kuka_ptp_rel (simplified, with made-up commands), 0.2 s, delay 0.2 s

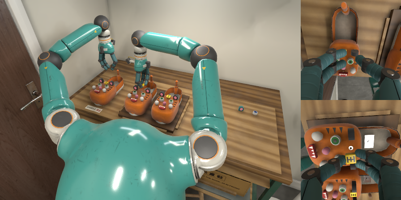R joints 142 30 -90 72 121 -89 82, 489 76 152, -1 0 -100, 98 -19 -1, 15, tips 0 -16 145, 12 15 146, -12 15 146. L joints 125 70 -73 76 -76 108 -65, 566 284 187, 0 1 -100, -19 -98 0, 16, tips 0 17 146, 12 -16 147, -12 -16 146. Torso joints 395. Base. Camera -271 -163 678, 76 20 -62, 23 -97 -3

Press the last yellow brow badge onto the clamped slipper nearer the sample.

R: PTP_REL {A1 -0.21, A2 -0.30, A3 -0.15, A4 -0.16, A5 -0.10, A6 0.24, A7 0.64}
R: GRIP(0.5)
L: GRIP(15.8)
